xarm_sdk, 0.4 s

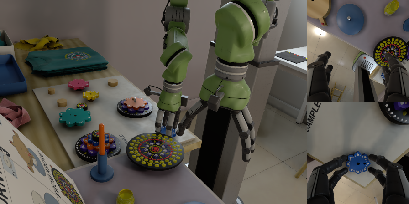R 289 123 806, 0 0 -100, -74 -67 0, 53, tips 18 -34 147, 18 34 147, -18 35 146, -18 -35 146. L 369 414 984, 0 0 -100, 51 -86 0, 126, tips 18 74 147, 18 -74 147, -18 -74 147, -18 74 147. Base. Camera 764 781 1338, -47 -75 -47, -87 49 8
right.set_servo_cartesian([289.2, 122.7, 806.5, 179.9, -0.2, -48.0])
right.set_gripper_position(355)
right.move_thumb(18.1, -34.2, 146.7)
right.move_index(18.4, 34.4, 146.6)
right.move_middle(-18.4, 34.7, 146.4)
right.move_ring(-18.4, -34.6, 146.5)
left.set_servo_cartesian([369.3, 414.1, 984.4, 180.0, -0.1, 30.4])
left.set_gripper_position(850)
left.move_thumb(18.4, 74.0, 146.6)
left.move_index(18.4, -74.1, 146.5)
left.move_middle(-18.4, -74.1, 146.5)
left.move_ring(-18.4, 74.1, 146.5)
base.move(0.0, 0.0, 0.0)

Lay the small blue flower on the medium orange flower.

right.set_servo_cartesian([289.1, 123.1, 802.0, 180.0, -0.1, -48.1])
right.set_gripper_position(218)
right.move_thumb(18.1, -24.8, 145.4)
right.move_index(18.4, 22.7, 145.2)
right.move_middle(-18.4, 22.9, 145.1)
right.move_ring(-18.4, -23.3, 145.1)
